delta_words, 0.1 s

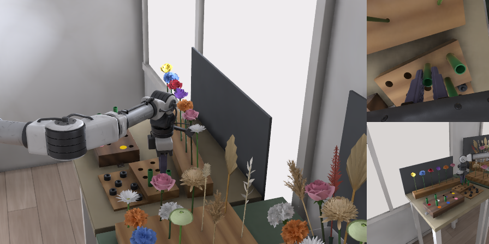R -55 860 1389, 0 100 0, 15 0 -99, 15. Camera 927, 0 45 89, 100 -1 0

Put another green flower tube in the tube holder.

R up 22 away 1 close 5
